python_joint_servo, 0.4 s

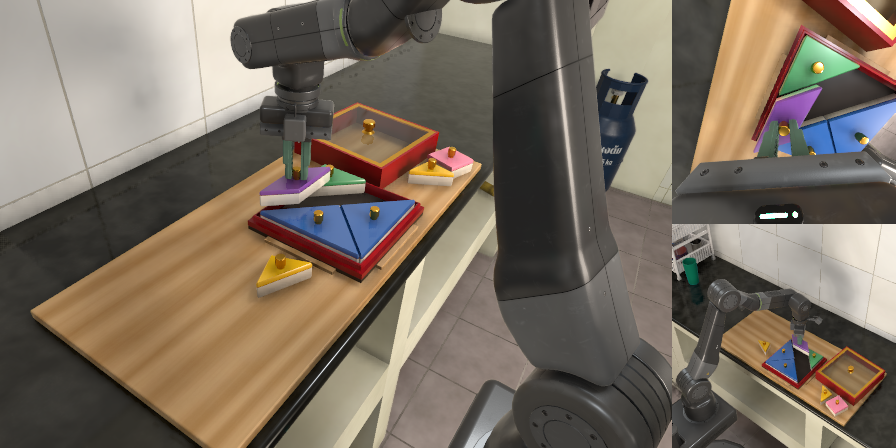R joints 11 35 74 0 71 46, 572 -167 104, 0 0 -100, -84 -54 0, 15. Torso joints 494. Base. Camera 131 382 521, 43 -67 -60, -81 -58 6
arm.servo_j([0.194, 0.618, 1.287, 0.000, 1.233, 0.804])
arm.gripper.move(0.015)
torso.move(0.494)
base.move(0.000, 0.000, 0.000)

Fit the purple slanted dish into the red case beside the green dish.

arm.servo_j([0.192, 0.616, 1.293, 0.000, 1.229, 0.806])
arm.gripper.move(0.000)
